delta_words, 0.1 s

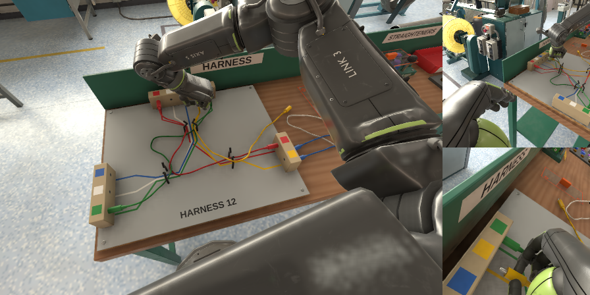R -71 449 453, -10 99 11, 96 6 29, 0, tips 18 35 106, 19 56 107, 7 45 62, -10 43 55, -22 42 51. L -563 229 96, 60 79 -11, -29 8 -95, 96, tips 15 12 123, 21 -106 124, 4 -106 125, -13 -107 122, -28 -104 102. Base. Head -23 57. Camera 486, 0 84 55, 100 0 0

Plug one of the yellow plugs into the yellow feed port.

R right 1 down 2 away 3 tipnear 1 cw 1 close 1t502522488i505479481m500500500r500500500l500500500 L right 0 B500500500 E500500
